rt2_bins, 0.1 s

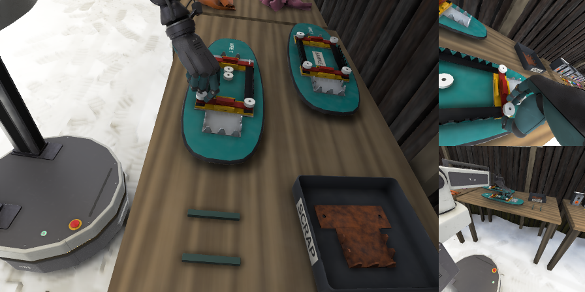R 651 -83 924, -2 0 -100, 82 -57 -2, 32, tips 15 24 122, 24 70 123, 6 71 123, -9 30 75, -18 32 65. Base. Camera 705 -640 1338, 1 68 -73, 99 10 10

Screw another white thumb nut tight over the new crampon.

0 128 128 128 128 128 167 168 128 128 128 128 128 128 128 128 128 128 128 129 128 128 130 128 128 128
